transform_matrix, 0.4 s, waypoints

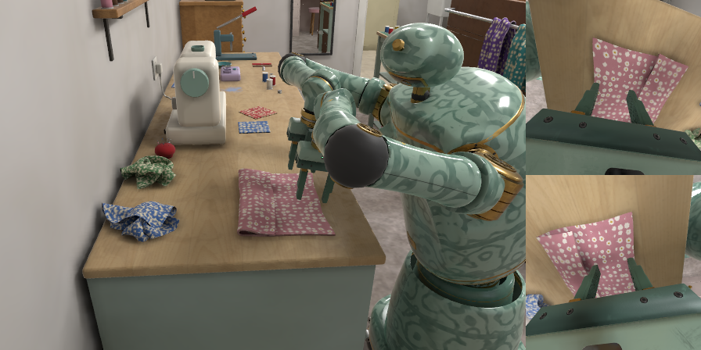R 451 -98 197, 18 0 -98, -98 2 -18, 50. L 450 54 196, 18 0 -98, 98 -3 18, 50. Base. Camera 622 902 686, -6 -89 -46, -100 7 0
right matrix: -0.019 -0.984 0.177 0.451 -1.000 0.019 -0.003 -0.098 0.000 -0.177 -0.984 0.197; gripper: 0.050
left matrix: 0.026 0.984 0.177 0.450 1.000 -0.026 -0.003 0.054 0.001 0.177 -0.984 0.196; gripper: 0.050
base: 0.000 0.000 0.000

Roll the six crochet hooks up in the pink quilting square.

right matrix: -0.020 -0.997 0.073 0.435 -1.000 0.020 0.001 -0.097 -0.003 -0.073 -0.997 0.156
left matrix: 0.025 0.997 0.074 0.435 1.000 -0.025 0.005 0.056 0.006 0.074 -0.997 0.156
